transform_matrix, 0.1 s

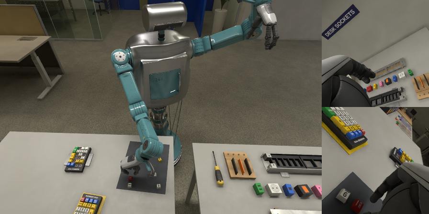R 536 -329 42, 0 -1 -100, -40 -92 1, 11, tips 15 29 125, 15 65 125, 6 44 74. L 397 320 530, 0 0 -100, -100 0 0, 96, tips 15 12 123, 21 -106 124, 4 -106 125. Base. Camera 939 -332 819, -69 26 -68, 35 94 0
right matrix: 0.916 -0.402 0.002 0.536 -0.402 -0.916 -0.007 -0.329 0.004 0.005 -1.000 0.042; gripper: 0.011; thumb: 0.015 0.029 0.125; index: 0.015 0.065 0.125; middle: 0.006 0.044 0.074
left matrix: 0.002 -1.000 -0.003 0.397 -1.000 -0.002 -0.002 0.320 0.002 0.003 -1.000 0.530; gripper: 0.096; thumb: 0.015 0.012 0.123; index: 0.021 -0.106 0.124; middle: 0.004 -0.106 0.125
base: 0.000 0.000 0.000

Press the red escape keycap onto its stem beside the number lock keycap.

right matrix: 0.916 -0.401 0.001 0.535 -0.401 -0.916 -0.006 -0.329 0.003 0.005 -1.000 0.042; middle: 0.006 0.044 0.075
